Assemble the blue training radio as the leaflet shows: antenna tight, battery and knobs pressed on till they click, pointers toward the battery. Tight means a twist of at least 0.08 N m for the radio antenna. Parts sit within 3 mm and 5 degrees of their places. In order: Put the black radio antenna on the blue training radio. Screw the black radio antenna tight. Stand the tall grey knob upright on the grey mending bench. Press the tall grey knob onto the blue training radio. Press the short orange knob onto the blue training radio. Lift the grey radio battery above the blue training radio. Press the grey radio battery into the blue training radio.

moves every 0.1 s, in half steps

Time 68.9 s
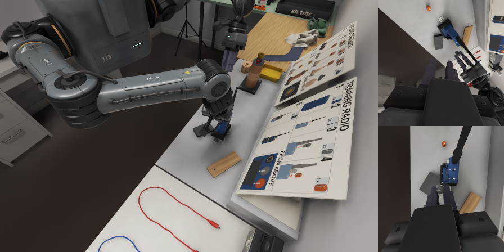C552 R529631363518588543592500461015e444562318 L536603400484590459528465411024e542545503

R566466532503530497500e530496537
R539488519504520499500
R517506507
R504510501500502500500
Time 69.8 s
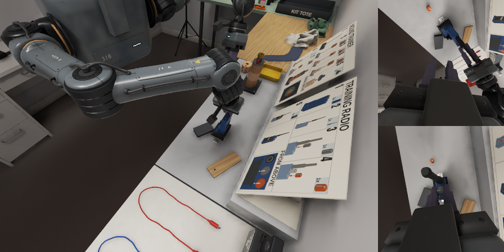C552 R539628368525587541585501447015e449562323 L536603400484590459528465411024e542545503

R500510500499504498500
R500510500499504498500
R498510501500504500500
R500510500
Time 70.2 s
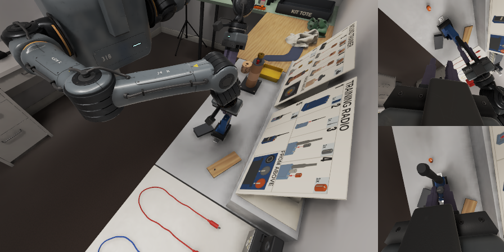C552 R539630368527587540583500444015e448564322 L536603400484590459528465411024e542545503

R500510500
R500512500
R500512500
R501510502
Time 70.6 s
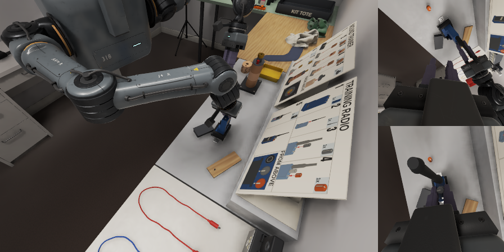C552 R539633368527587540583500444015e448566322 L536603400484590459528465411024e542545503

R500510500
R500510500
R500512500
R498516501
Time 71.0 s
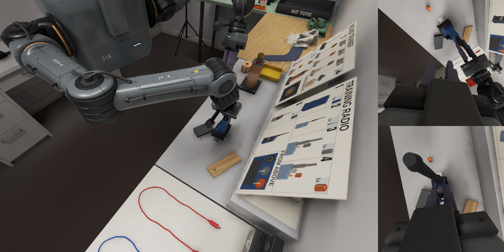C552 R539633368527587541583500445015e448566322 L536603400484590459528464411024e542545503

R498520501
R498524501
R498528501
R499500503500500500500
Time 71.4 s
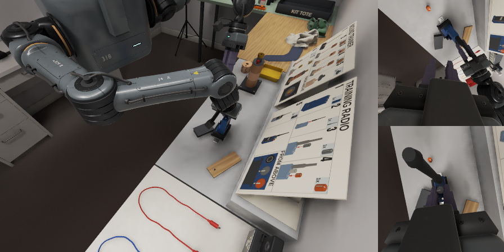C552 R539634368527587542583500445015e448567322 L536603400484590459528464411024e542545503

R498500501498502501500
hold
hold
hold
hold
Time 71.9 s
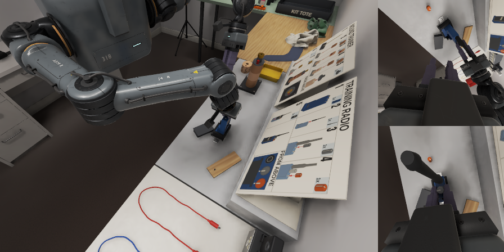C552 R539634368528587541583500444015e448567322 L536603400484590459528465411024e542545503

R500496500498500501500
R500494500
hold
R500494500
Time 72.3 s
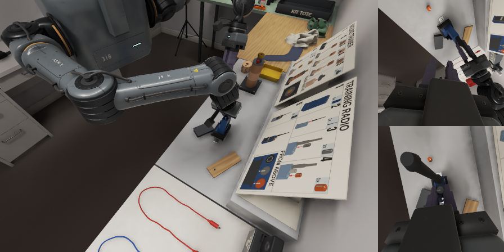C552 R539633368527587540583500444015e448566322 L536603400484590459528465411024e542545503

hold
hold
hold
R501502497
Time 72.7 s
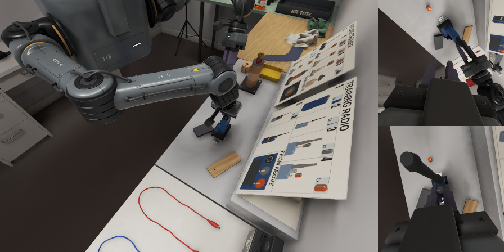C552 R539633368527587540583500444015e448566322 L536603400484590459528465411024e542545503

R501506497500500500511
R500506500
hold
hold
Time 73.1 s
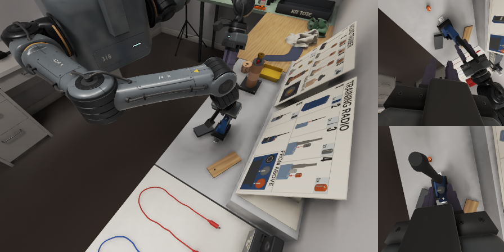C552 R539633368527587540583500444026e448567322 L536603400484590459528465411024e542545503

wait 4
R500500500500500500474
hold
hold
hold
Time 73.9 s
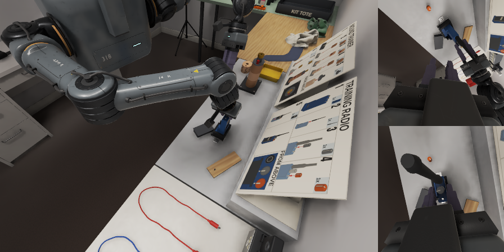C552 R539634368527587540583500444026e448567322 L536603400484590459528465411024e542545503

hold
hold
hold
hold
R500500500500504500500
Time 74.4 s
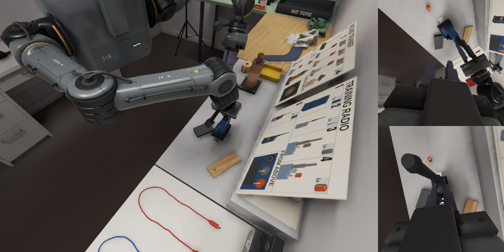C552 R539634368527587540583500444015e448567322 L536603400484590459528465411024e542545503

R500500500500510500500
R500500500500514500500
R500500500500514500500
R500500500502510499500
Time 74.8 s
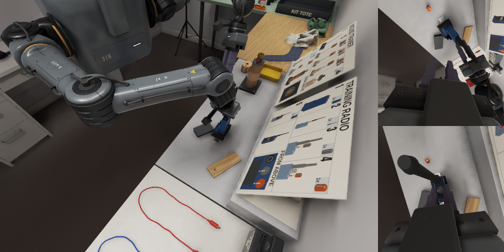C552 R539634368531587537578499437015e447568321 L536603400484590459528465411024e542545503

hold
R500500500500502500500
hold
hold
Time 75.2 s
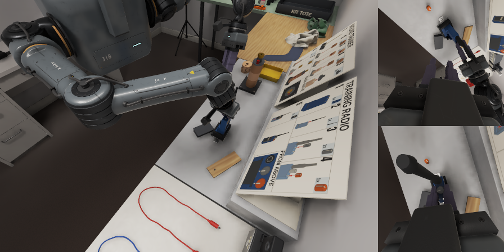C552 R539634368532587537576500435015e446568320 L536603400484590459528465411024e542545503

R500496500
R499490498500502500500
R499488498
R500486500500502500500
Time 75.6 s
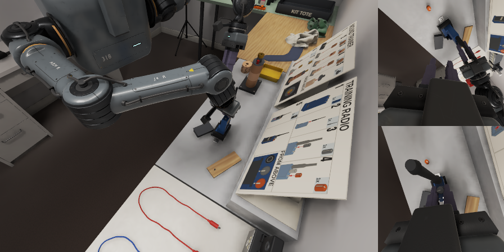C552 R539632368532587537576500435015e446568320 L536603400484590459528465411024e542545503

R500488500
R500492500
hold
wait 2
R500502500
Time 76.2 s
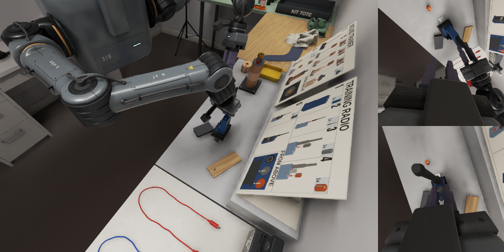C552 R539630368532587537575500434015e446567320 L536603400484590459528465411024e542545503

R500506500
R500510500
R500510500
R500510500
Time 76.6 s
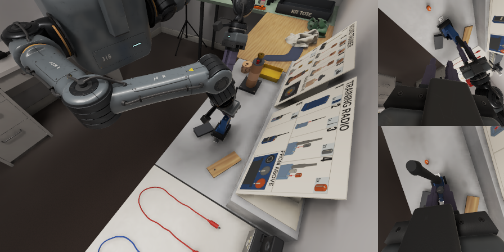C552 R539632368532587537575500434015e446568320 L536603400484590459528465411024e542545503

R500510500
R500512500
R500512500
R500512500
